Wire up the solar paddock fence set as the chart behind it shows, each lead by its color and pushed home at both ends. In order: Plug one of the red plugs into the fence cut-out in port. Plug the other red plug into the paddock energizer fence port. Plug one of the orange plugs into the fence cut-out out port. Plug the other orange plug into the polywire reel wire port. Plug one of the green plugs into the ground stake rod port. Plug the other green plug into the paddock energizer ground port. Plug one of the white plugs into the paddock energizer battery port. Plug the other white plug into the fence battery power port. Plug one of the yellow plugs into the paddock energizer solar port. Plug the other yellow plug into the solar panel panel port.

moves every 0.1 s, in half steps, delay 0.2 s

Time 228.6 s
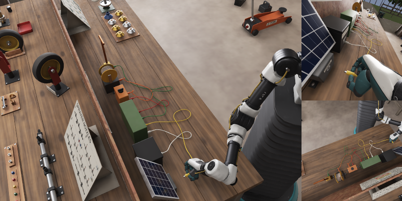C551 R529811388470594482468508595002t518534606i519557608m507545564r490542557l478542552e597767438

hold
Rt501505498m500500501
hold
hold
hold
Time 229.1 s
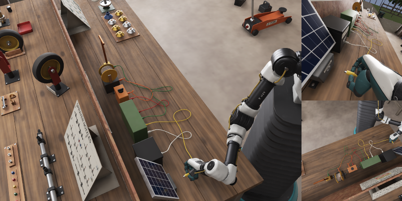C551 R529811387470594482468508595002t518534606i519557608m507545564r490542557l478542552e598767437

hold
R495520496
R489540491
R490534492
R495512496m500500499
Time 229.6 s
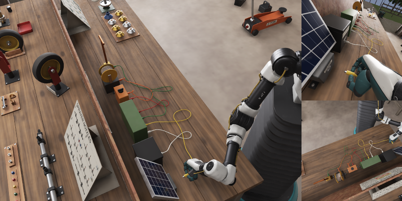C551 R528815387470594482468508595002t518534606i519557608m507545565r490542557l478542552e598767436

Rt502506497i501495498
Rt501504498i500497499
hold
Ri500496498
hold
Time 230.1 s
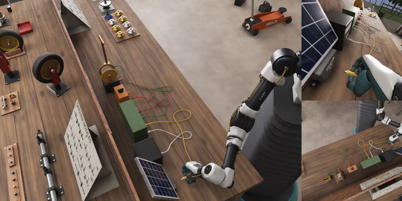C551 R527817386470594482469508595002t519534606i518557608m507545564r490542557l478542552e598767435

hold
R491496496498498504500
R480496492497496507500
R474496489496494509500
R474496489496492509500
R472496488
